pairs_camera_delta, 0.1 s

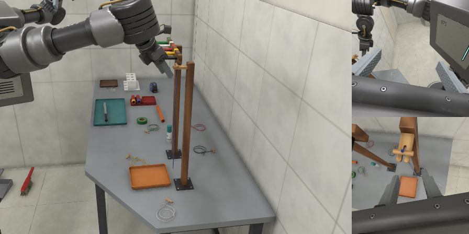R -35 -162 1202, 46 62 64, 52 40 -76, 43. L -407 -449 1291, 18 73 -66, -94 33 10, 110. Camera 912, 4 -90 -44

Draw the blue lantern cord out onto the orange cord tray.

R: position x=+9 y=+7 z=+10 rotation rx=+0.0 ry=+0.0 rz=+0.1 grip=-3
